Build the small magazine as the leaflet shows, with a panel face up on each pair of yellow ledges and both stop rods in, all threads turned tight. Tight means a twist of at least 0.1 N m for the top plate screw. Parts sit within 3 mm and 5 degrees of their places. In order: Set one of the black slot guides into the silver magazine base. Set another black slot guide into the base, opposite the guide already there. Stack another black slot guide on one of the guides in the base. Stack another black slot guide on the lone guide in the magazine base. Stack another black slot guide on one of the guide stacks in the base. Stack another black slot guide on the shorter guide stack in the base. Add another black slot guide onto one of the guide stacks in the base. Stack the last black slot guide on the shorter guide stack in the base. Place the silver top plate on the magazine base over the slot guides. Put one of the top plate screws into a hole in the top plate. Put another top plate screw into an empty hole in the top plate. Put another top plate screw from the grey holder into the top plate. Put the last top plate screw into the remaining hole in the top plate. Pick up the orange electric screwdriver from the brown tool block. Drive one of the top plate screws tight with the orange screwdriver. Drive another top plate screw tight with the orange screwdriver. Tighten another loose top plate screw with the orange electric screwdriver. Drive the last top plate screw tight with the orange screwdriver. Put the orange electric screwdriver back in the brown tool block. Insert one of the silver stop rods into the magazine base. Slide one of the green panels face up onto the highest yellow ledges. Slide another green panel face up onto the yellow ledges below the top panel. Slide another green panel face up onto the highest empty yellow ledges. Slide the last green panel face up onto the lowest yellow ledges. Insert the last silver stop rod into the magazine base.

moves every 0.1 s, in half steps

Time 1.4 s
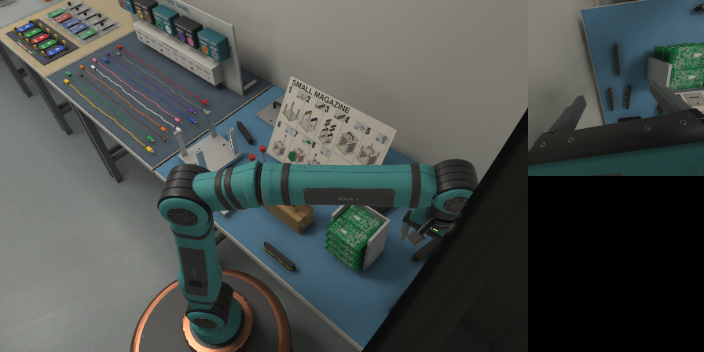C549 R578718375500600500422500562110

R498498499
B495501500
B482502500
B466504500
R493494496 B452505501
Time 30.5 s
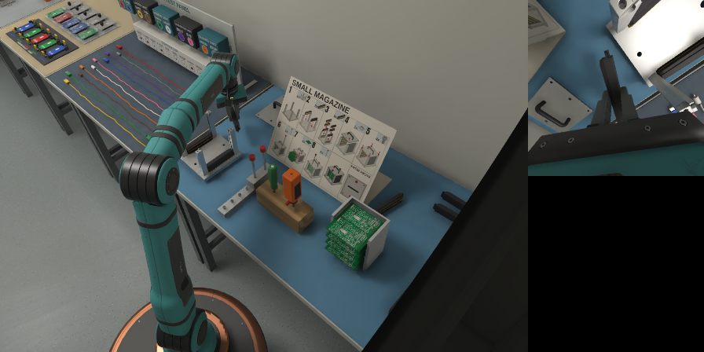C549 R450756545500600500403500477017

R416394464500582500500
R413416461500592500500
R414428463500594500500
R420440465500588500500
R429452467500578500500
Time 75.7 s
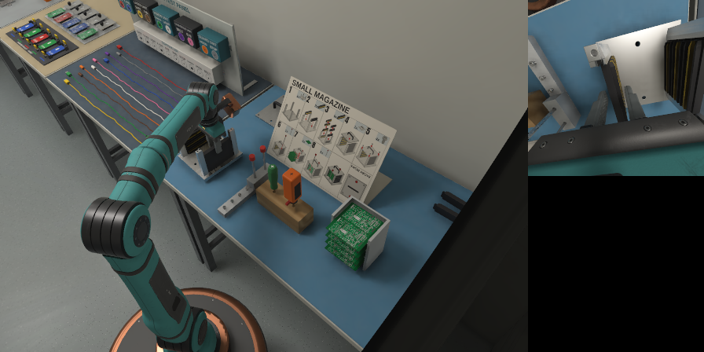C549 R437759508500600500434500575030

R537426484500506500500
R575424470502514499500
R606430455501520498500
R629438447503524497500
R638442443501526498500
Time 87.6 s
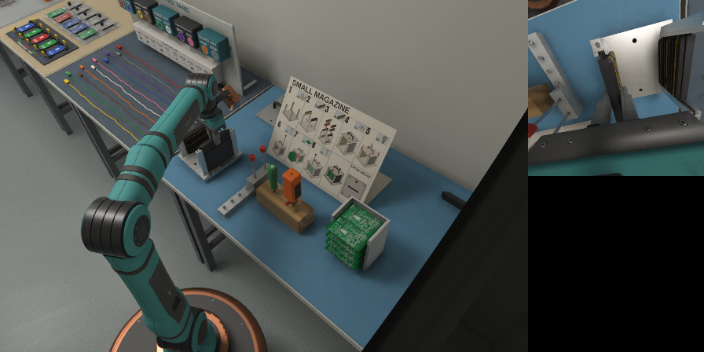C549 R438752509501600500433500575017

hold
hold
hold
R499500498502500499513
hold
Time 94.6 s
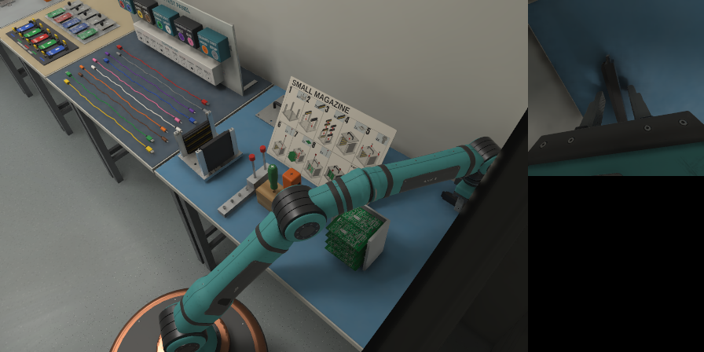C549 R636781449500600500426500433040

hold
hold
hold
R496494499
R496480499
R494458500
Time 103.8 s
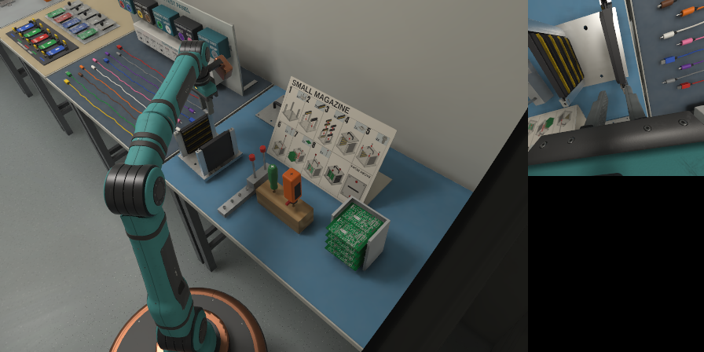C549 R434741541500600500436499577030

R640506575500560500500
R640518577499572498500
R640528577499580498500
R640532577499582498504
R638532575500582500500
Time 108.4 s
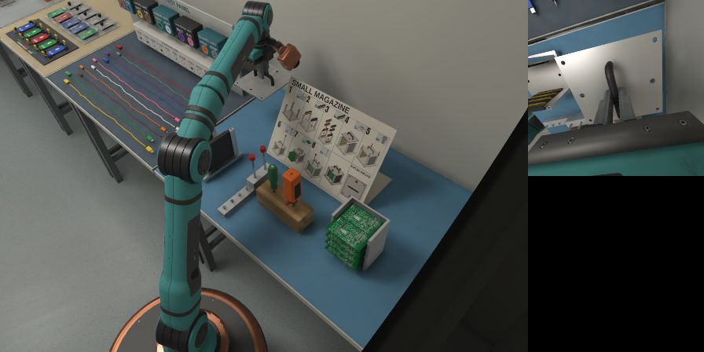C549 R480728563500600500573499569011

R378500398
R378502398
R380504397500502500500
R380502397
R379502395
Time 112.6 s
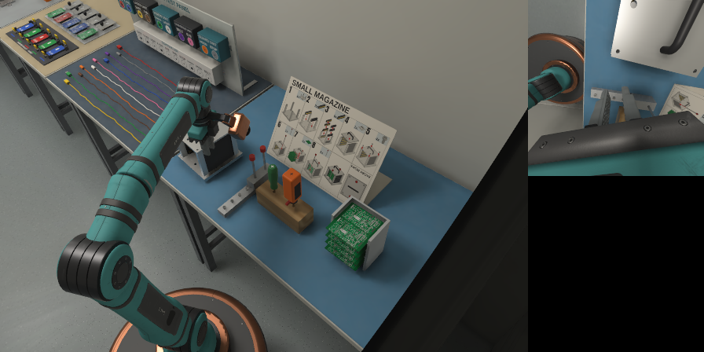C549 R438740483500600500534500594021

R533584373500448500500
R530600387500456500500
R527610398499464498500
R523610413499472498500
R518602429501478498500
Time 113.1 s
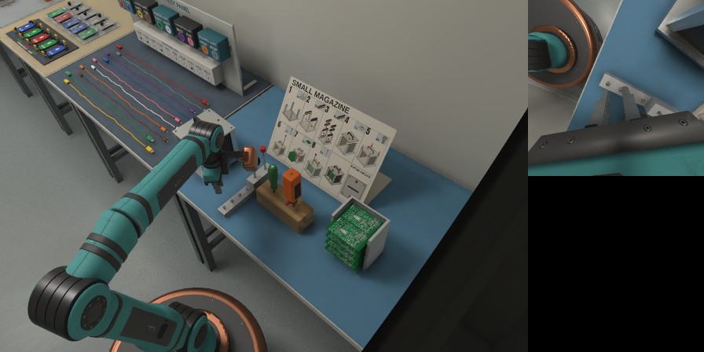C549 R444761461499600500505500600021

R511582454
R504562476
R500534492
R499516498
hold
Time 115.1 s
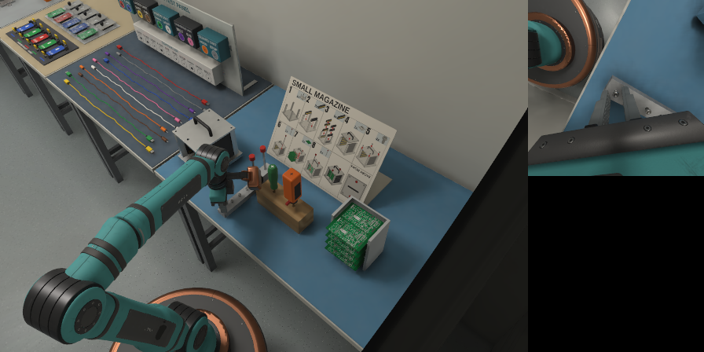C549 R445777457500600500501500600021

hold
hold
hold
hold
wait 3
R498496499
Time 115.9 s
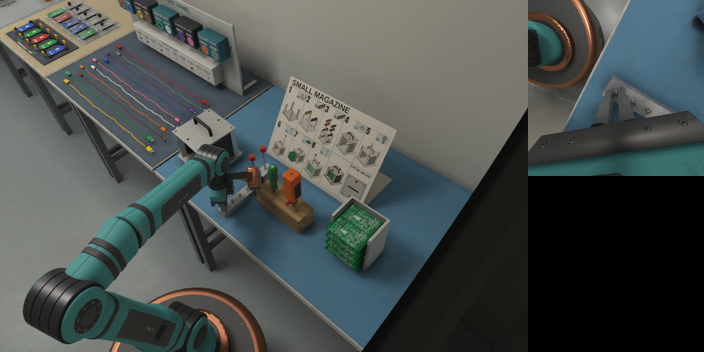C549 R445777457500600500501500600010

R498486499
R498472501
R494450508
R490430517
R481402530
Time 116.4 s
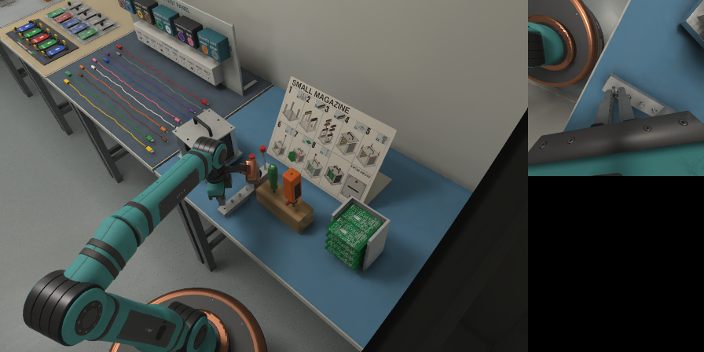C549 R444769458500600500501500600010

R476382542
R469374556
R464380567
R455404582
R448430594
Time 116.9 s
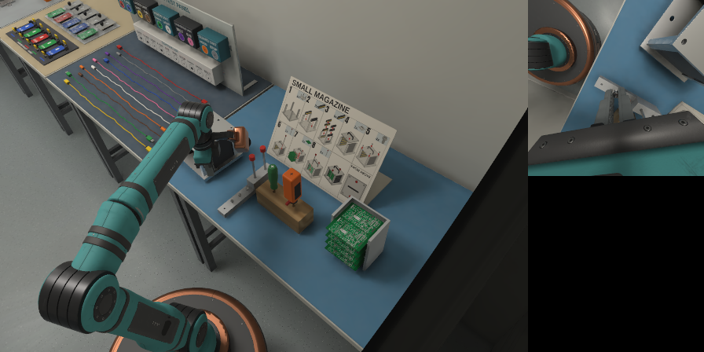C549 R438747470501600500501500600010

R440450609
R436462616
R441478607
R452494585
R469512554
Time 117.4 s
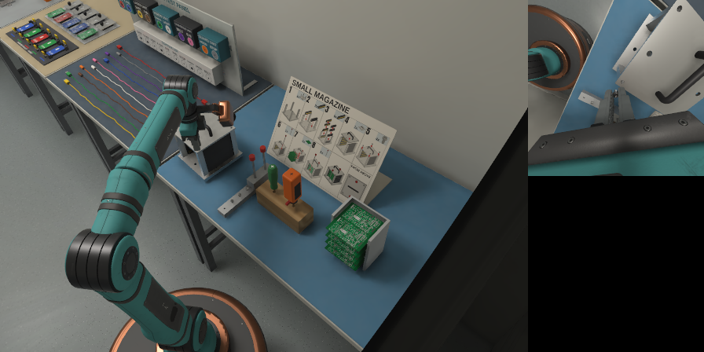C549 R426740493500600500501500600010

R484520527
R494518508
hold
hold
hold
R499500498
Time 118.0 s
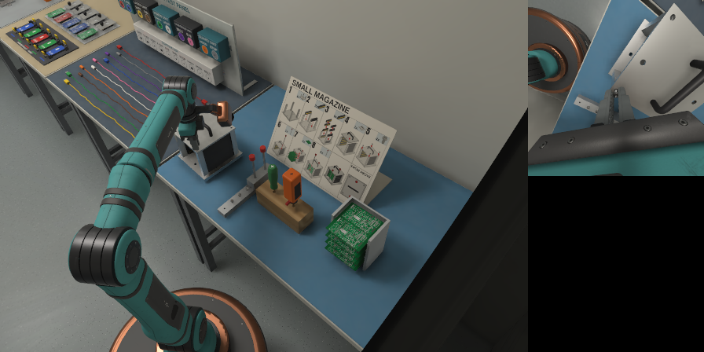C549 R424743496500600500501500600010

R499504498
R499508498
R499508498
R499510498
R499510498
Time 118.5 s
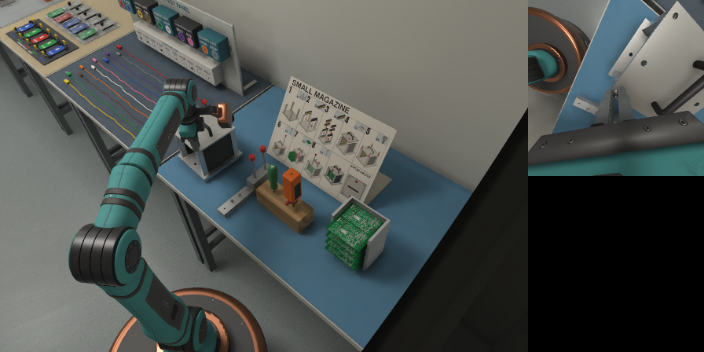C549 R424745496500600500501500600010

hold
hold
hold
hold
R499498498500500500511
hold
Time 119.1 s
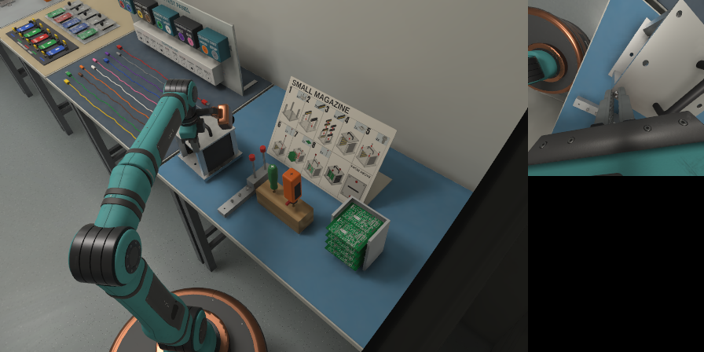C549 R424746495500600500501500600015

hold
hold
R499488498
R499474498
R506466490500492500500
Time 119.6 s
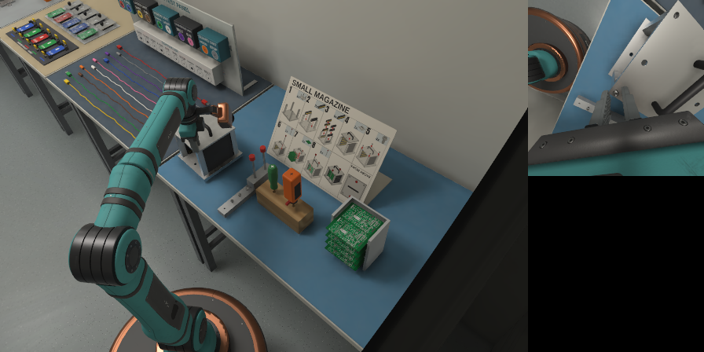C549 R424745496500600500501500600021

R517468477500480500500
R529478461500466500500
R538492449500456500500
R543508445500446500500
R543522445502438499500
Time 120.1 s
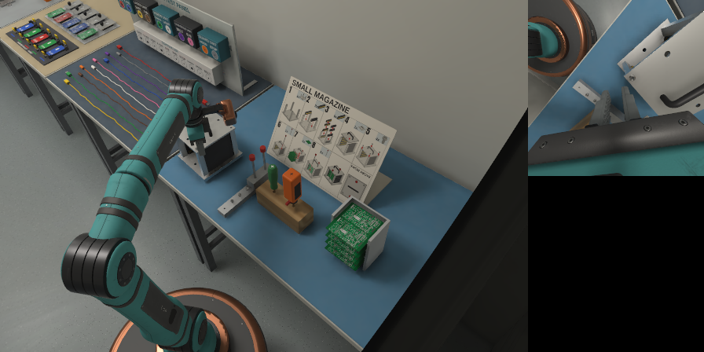C549 R431741487500600500473500596021

R547536442500428500500
R550546437500418500500
R551554433500412500500
R551558435502412499500
R546556438501420498500
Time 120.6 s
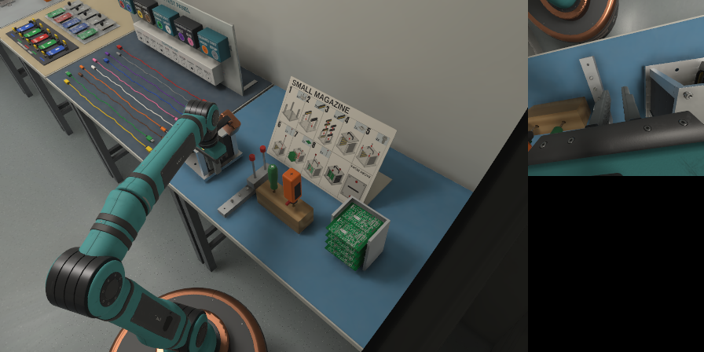C549 R441752475499600500424499565021

R541554446499434498500
R540560448499444498500
R544574447500446500500
R539578450500454500500
R526572466
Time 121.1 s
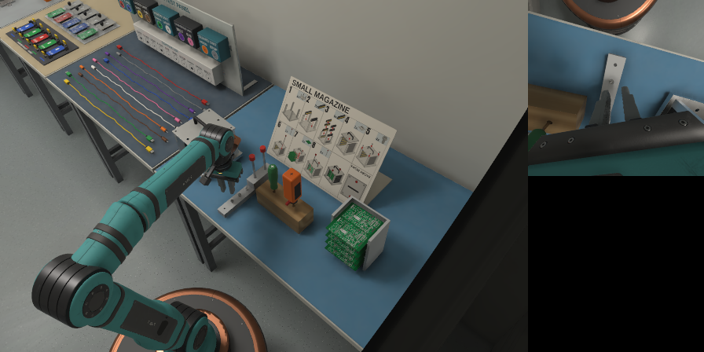C549 R450767464500600500404500529021

R510550483
R502528493
R499508498
hold
hold
hold
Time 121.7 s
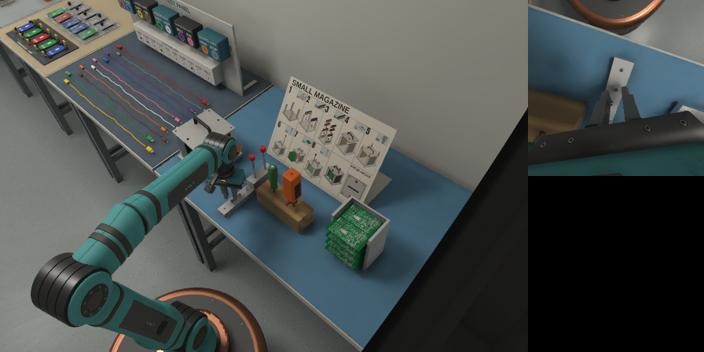C549 R451772463500600500404500527021

R499510498
R499522498
R498530499
R498528499
R498518499
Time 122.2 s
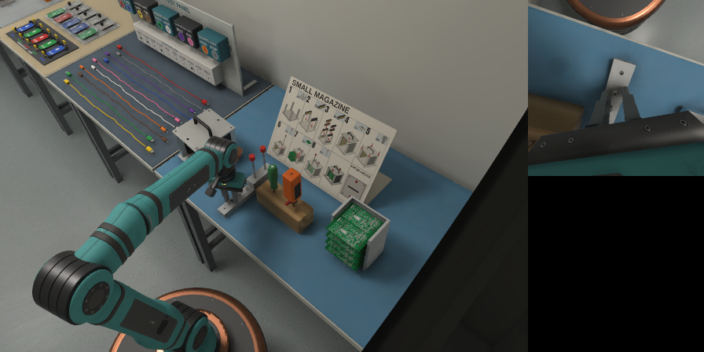C549 R451777463500600500404500527021

R499508498500498500479
hold
hold
hold
R499496498
R500486500
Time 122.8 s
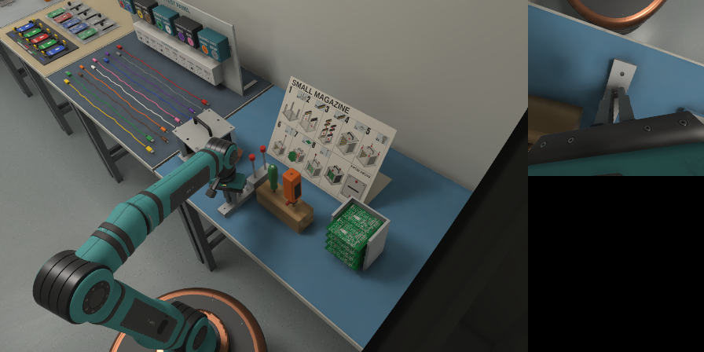C549 R451777463500600500403500526010

R499470502
R499448519
R500428537
R500408564
R500392585
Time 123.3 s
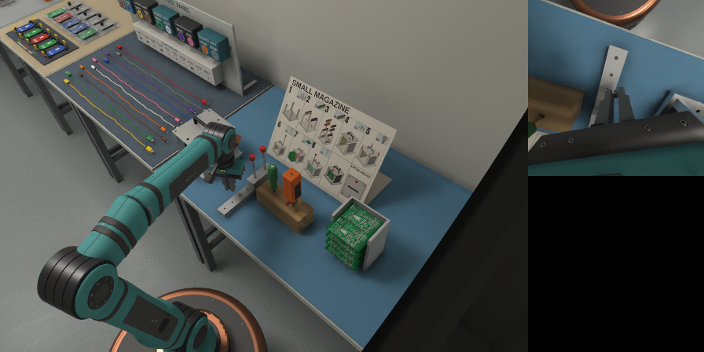C549 R451764470500600500403500526010

R501390605
R501398622
R502410632
R502420640
R501432645
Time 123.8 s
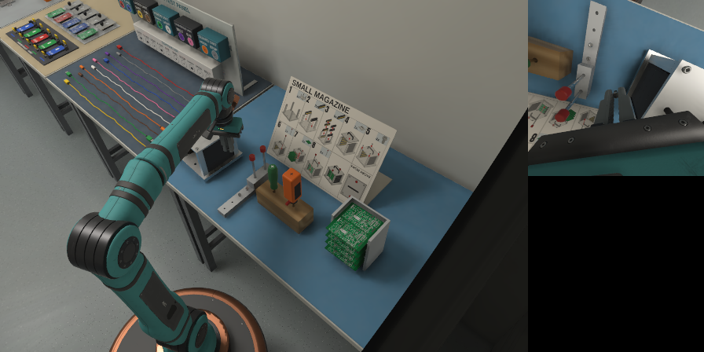C549 R452745496500600499403500526010

R501448645
R499470631
R501490605
R499510566
R500520533
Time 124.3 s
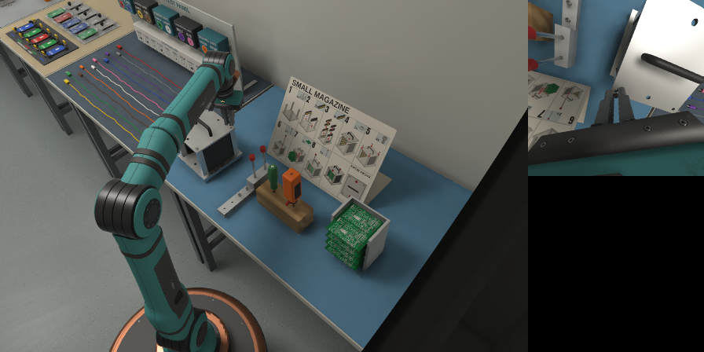C549 R452740518500600499403500526010

R501520510
hold
hold
hold
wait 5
R501500496
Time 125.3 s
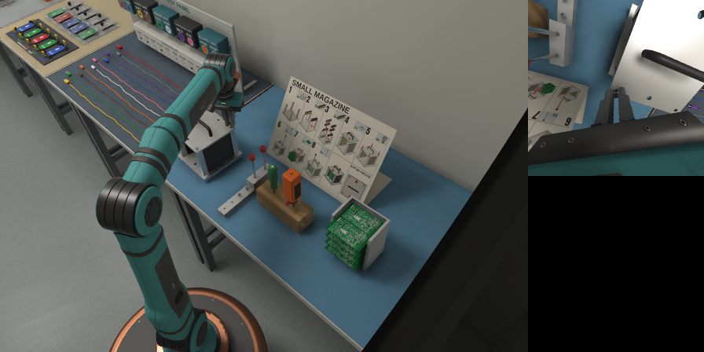C549 R452743520500600500403500526010

R501502496
R501506496
R499508496
R499510498
R499508498
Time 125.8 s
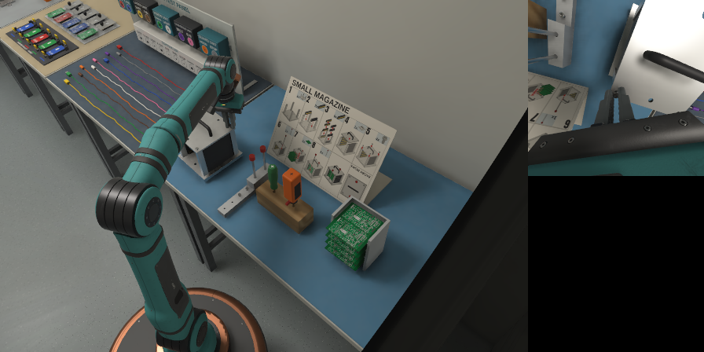C549 R452745520500600500403500526010

hold
hold
hold
R499498498502500499511
hold
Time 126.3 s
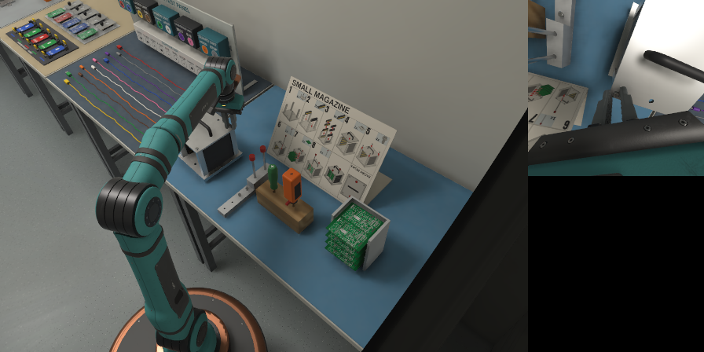C549 R452746520500600500403500526015

hold
hold
R501496496
R501482496
R501468489
R502464468
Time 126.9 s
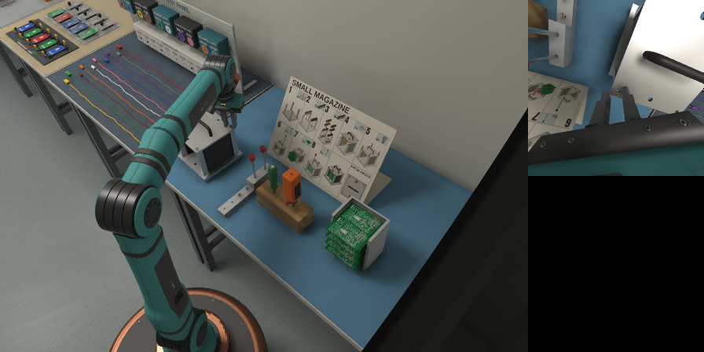C549 R452743519500600500403500526021

R506474438
R510498398
R513526370
R516552355
R515570353
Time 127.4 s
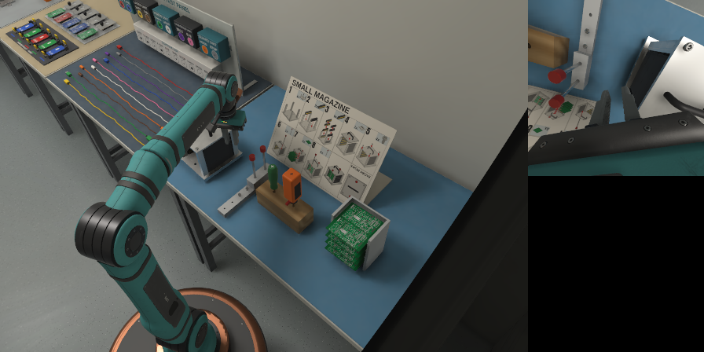C549 R454746497500600501403500526021

R514582358
R514590364
R512592379
R509590400
R505576434
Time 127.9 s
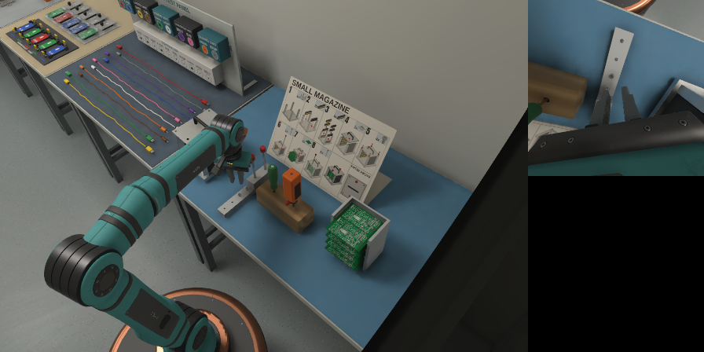C549 R457764473500600501403499526021

R503560464
R501536487
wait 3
R499498498
hold
R499506498
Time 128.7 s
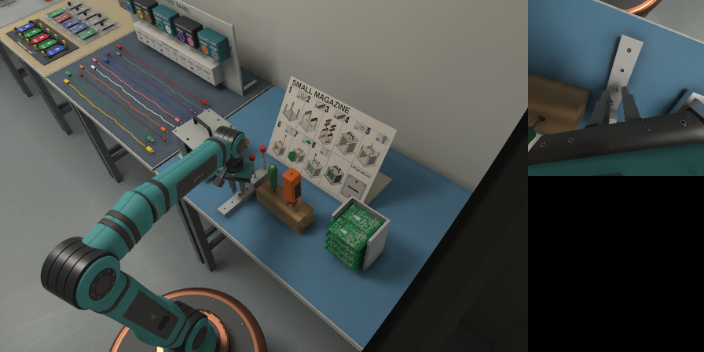C549 R457772469500600500403500526021

R500516500
R498526501
R498528501
R498524499
hold
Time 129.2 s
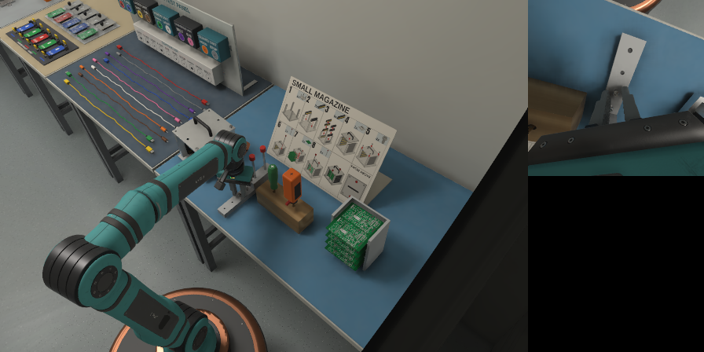C549 R457777469500600500403500526021

R499504498500500500479
hold
hold
hold
R499492498
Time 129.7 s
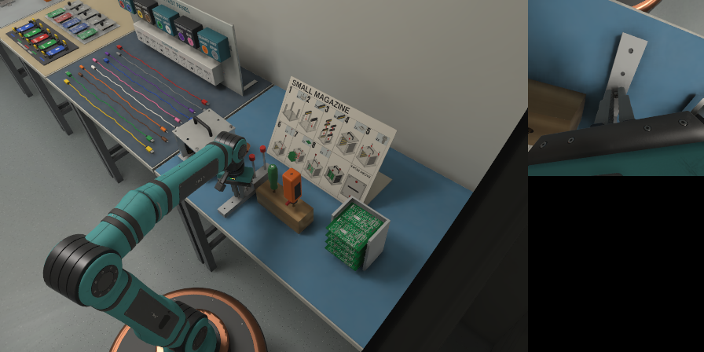C549 R457777469500600500403500526010

R499480498
R493462504
R483444515
R466422530
R452400544
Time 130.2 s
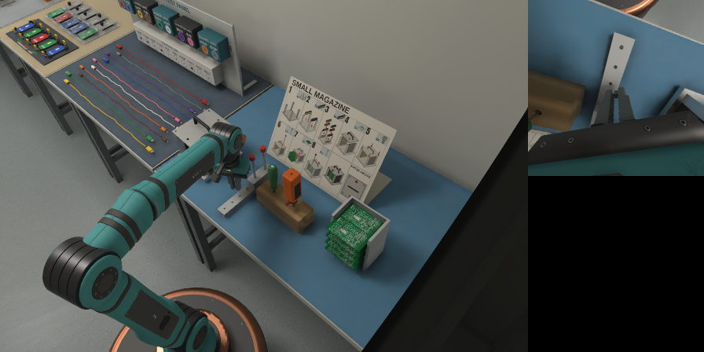C549 R454768472500600500403500526010

R440386553
R430382562
R421392570
R411406579
R405420587
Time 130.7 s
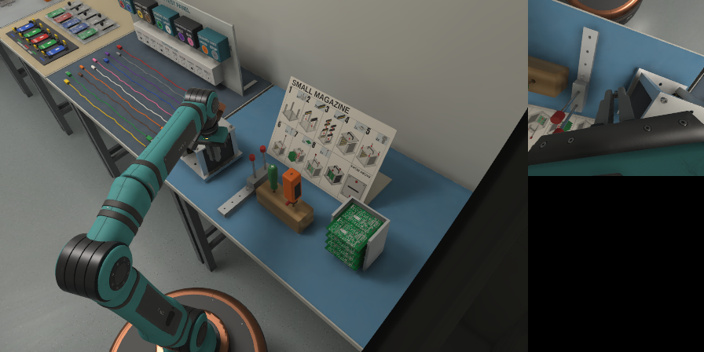C549 R441747484501600500403500526010

R398430591
R395440596
R391450597
R392470599
R392496599
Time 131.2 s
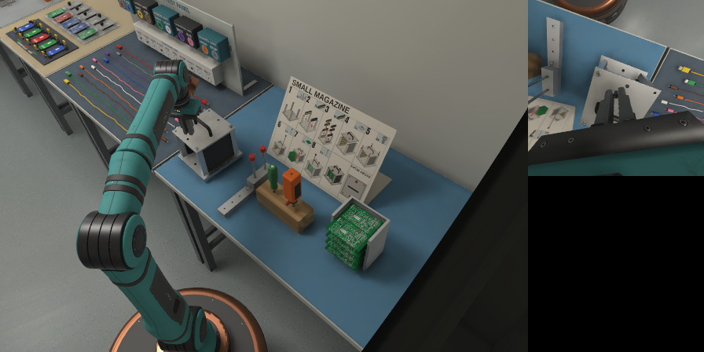C549 R417735507501600500403501526010

R400520591
R417532576
R441536551
R468536527
R486530510
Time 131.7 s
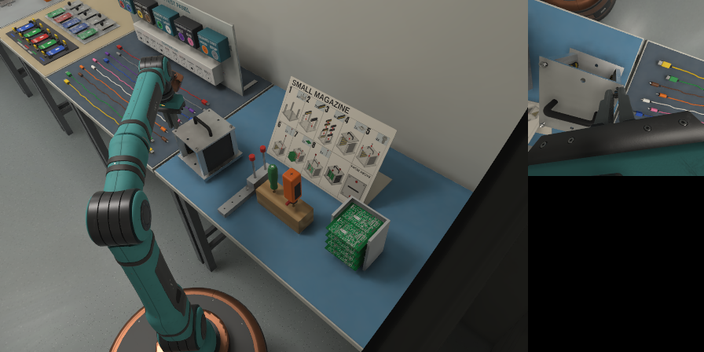C549 R403741520500600500403500526010

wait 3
R501498498
hold
hold
R499500496
R499504496
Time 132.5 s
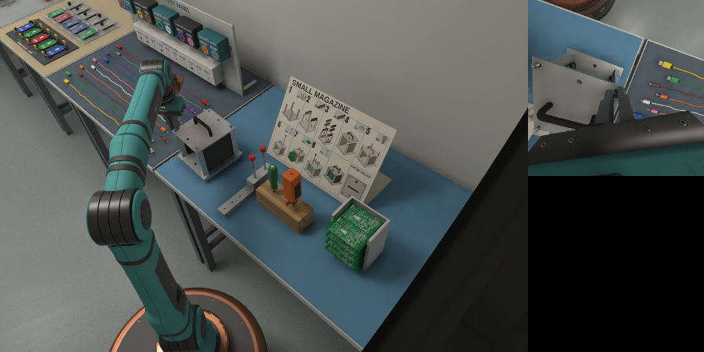C549 R403743520500600500403500526010

R499506496
R501508498
R501510498
R501510498
hold
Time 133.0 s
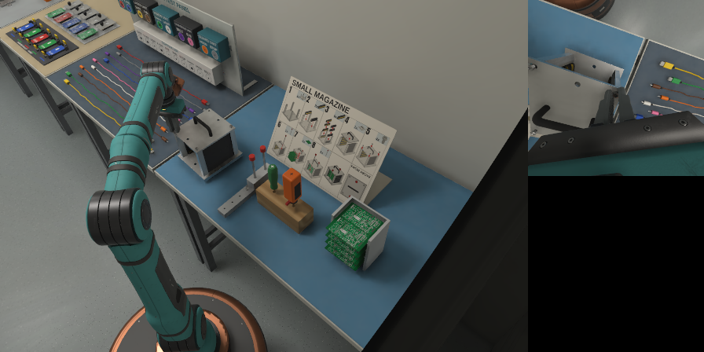C549 R403746520500600500403500526010

R499502496
hold
hold
R499498496500500500511
hold
hold
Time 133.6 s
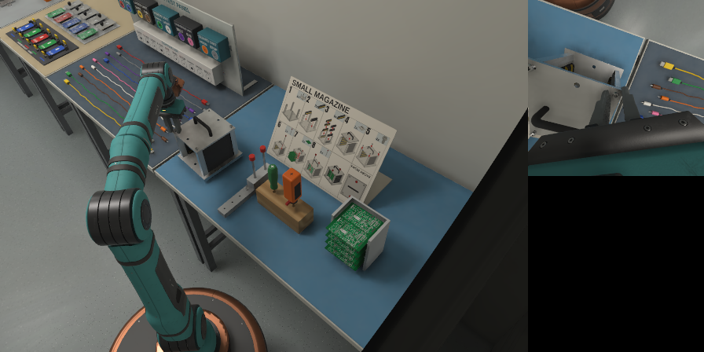C549 R403746520500600500403500526021

hold
R501488498
R503474497
R508462492500494500500
R520458482501482498500
R539458469503460495500
